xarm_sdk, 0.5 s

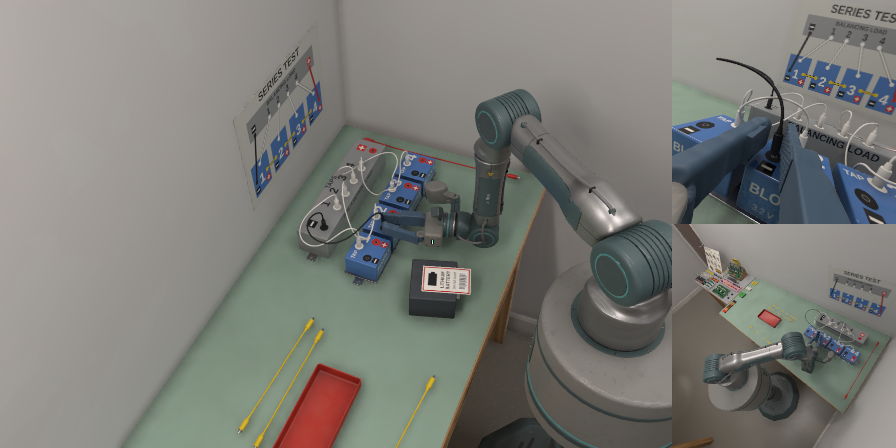R 635 -126 89, 91 41 1, 41 -91 0, 18. Camera -12 893 1447, 41 -52 -75, -83 -56 -7
arm.set_servo_cartesian([635.4, -125.8, 88.7, 32.6, -89.5, 171.4])
arm.set_gripper_position(167)

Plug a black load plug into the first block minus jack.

arm.set_servo_cartesian([642.9, -124.0, 91.9, 180.7, -76.0, 23.5])
